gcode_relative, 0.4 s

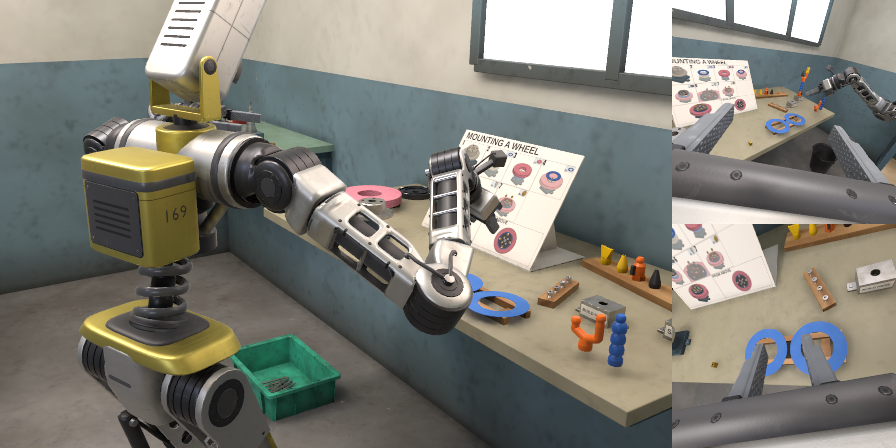R 460 -370 202, 75 1 -66, -19 -95 -23, 40. L 396 199 348, 38 -92 -7, -92 -38 -4, 110. Base. Camera -778 -936 619, 76 57 -30, 60 -80 0

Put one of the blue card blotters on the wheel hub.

T1 G91 G1 X14.8 Y-44.9 Z-90.7 A-6.1 B13.1 C-6.7 S39.9
